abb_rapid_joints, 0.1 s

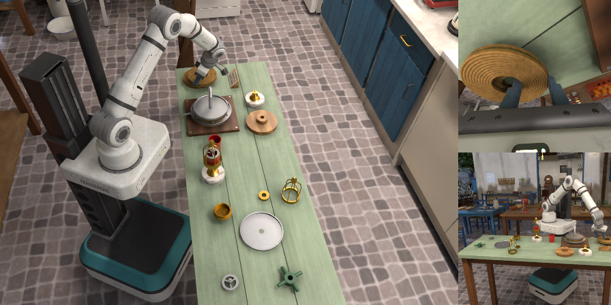R joints -76 46 93 32 51 53, 111 570 40, -42 1 -91, 0 -100 -1, 45. Torso joints 499. Base. Camera 786 -715 1239, -24 59 -77, 92 38 1
MoveAbsJ [-75.7,46.4,92.7,31.7,51.5,53.4], vmax, fine, tool0;
g_MoveTo 45.2;
Set_torso [499.3];
Set_base [0.0,0.0,0.0];

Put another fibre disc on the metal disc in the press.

MoveAbsJ [-75.6,44.8,93.0,31.1,52.7,54.3], vmax, fine, tool0;
g_MoveTo 35.5;
